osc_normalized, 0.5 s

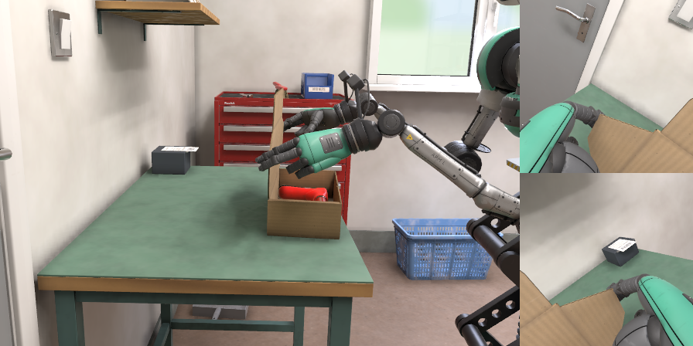R 626 -176 955, 64 57 -50, 67 -74 2, 96, tips 15 -12 123, 23 109 123, 7 106 125, -10 40 66, -22 39 59. L 623 180 954, 65 -57 -50, -66 -75 0, 96, tips 15 12 123, 23 -109 123, 6 -106 125, -10 -40 66, -21 -39 60. Base. Camera 564 1176 1152, 11 -97 -22, -99 -11 2

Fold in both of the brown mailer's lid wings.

[-0.265, 0.224, -0.007, -0.003, -0.001, 0.008, -1.00, 0.000, 0.000, 0.000, 0.006, -0.021, 0.007, 0.000, 0.000, 0.000, 0.000, 0.000, 0.000, 0.000, 0.000, 0.000, -0.266, -0.226, 0.000, 0.000, 0.000, 0.000, -1.00, 0.000, 0.000, 0.000, 0.006, 0.022, 0.010, 0.000, 0.000, 0.000, 0.000, 0.000, 0.000, 0.000, 0.000, 0.000, 0.000, 0.000, 0.000]
